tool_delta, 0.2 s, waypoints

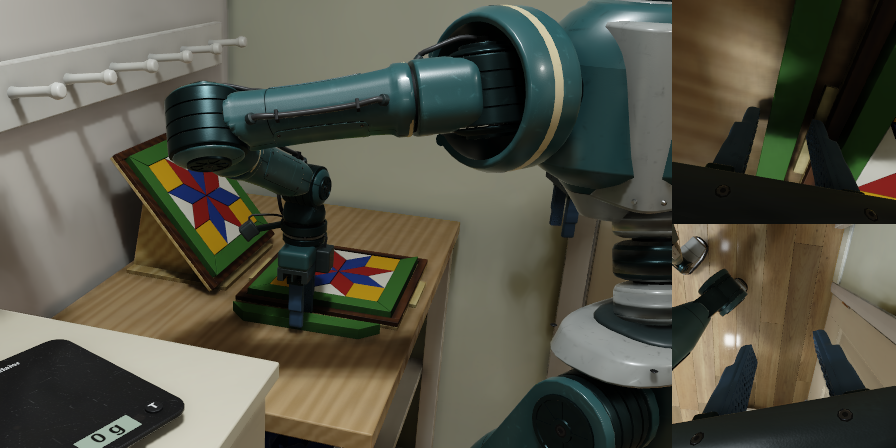R 427 458 1286, -1 100 0, -7 0 100, 52. L -32 542 1069, 0 100 0, 25 0 97, 44. Base. Camera 567, 1 35 94, 100 -4 0

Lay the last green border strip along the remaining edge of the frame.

R500500500 L500500500500500500481 B500500500
